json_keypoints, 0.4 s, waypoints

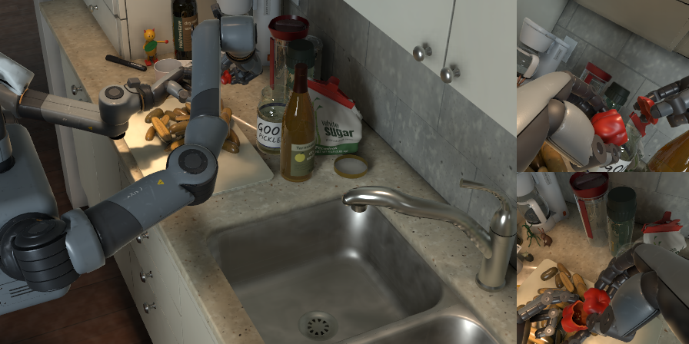R 602 246 1147, -38 50 -78, 93 21 -31, 30, tips 17 22 123, 26 69 125, 6 67 125, -14 43 56. L 569 285 1093, 80 -57 -21, -60 -75 -27, 36, tips 17 -18 124, 26 -72 125, 6 -69 124, -14 -43 56. Camera -5 -1255 2075, 33 73 -60, 91 -41 1
{"right": {"points": [646.9, 185.4, 1240.1, 578.4, 240.5, 1154.6, 624.9, 251.0, 1138.8], "thumb": [16.7, 21.8, 123.3], "index": [25.6, 69.5, 124.7], "middle": [5.6, 67.4, 124.6], "ring": [-13.5, 42.5, 56.5]}, "left": {"points": [473.5, 353.1, 1117.8, 552.1, 263.9, 1085.1, 586.1, 306.1, 1100.2], "thumb": [16.8, -17.6, 123.5], "index": [25.8, -71.6, 124.6], "middle": [5.6, -69.1, 124.0], "ring": [-13.6, -42.9, 56.1]}}

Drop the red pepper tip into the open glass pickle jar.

{"right": {"points": [664.0, 199.3, 1253.9, 623.0, 239.2, 1146.9, 656.4, 250.4, 1144.1], "thumb": [19.7, 44.3, 117.3], "index": [24.7, 57.9, 121.9], "middle": [5.6, 56.5, 120.2], "ring": [-13.4, 42.2, 56.7]}, "left": {"points": [485.0, 335.8, 1119.5, 539.3, 241.9, 1064.1, 572.2, 262.7, 1076.2], "thumb": [19.4, -41.1, 118.0], "index": [24.8, -59.6, 121.6], "middle": [5.6, -58.1, 119.5], "ring": [-13.4, -42.6, 56.4]}}
